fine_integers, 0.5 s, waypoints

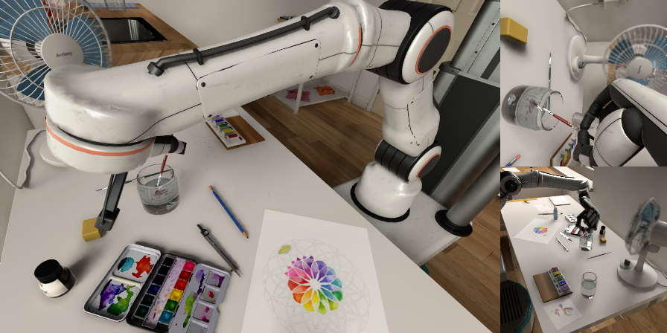R 608 -198 138, -66 -40 -64, 52 -85 -1, 0, tips 24 56 155, 27 77 156, 9 64 89, -15 61 80, -31 58 73. Base. Camera 686 247 436, -41 -66 -63, -87 48 7
60777,-19765,13837,25574,7204,-12074,0,2427,5612,15476,2664,7716,15619,941,6419,8896,-1463,6125,7995,-3102,5824,7343,0,0,0

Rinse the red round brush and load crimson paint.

61391,-18080,11577,25604,7226,-11982,0,2557,6107,15204,2755,7179,15327,938,6422,8889,-1408,6132,8010,-3050,5878,7343,-5,11,3
